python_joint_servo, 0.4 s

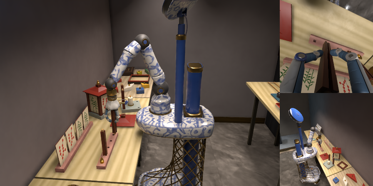R joints -5 14 28 128 -11 39 -39, 357 174 178, 1 0 -100, 17 98 0, 22, tips 0 -18 145, 18 10 145, -17 9 145. Torso joints 578. Base. Camera 6 1474 920, 12 -91 -39, -99 -12 -3
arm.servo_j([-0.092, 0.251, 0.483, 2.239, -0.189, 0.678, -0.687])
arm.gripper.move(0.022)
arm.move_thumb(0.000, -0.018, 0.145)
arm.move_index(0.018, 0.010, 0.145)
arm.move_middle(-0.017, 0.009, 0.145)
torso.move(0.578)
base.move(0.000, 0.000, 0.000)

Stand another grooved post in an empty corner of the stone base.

arm.servo_j([0.118, 0.045, 0.404, 2.432, -0.034, 0.666, -0.896])
arm.gripper.move(0.007)
arm.move_thumb(0.000, -0.011, 0.142)
arm.move_index(0.007, 0.004, 0.140)
arm.move_middle(-0.007, 0.004, 0.141)
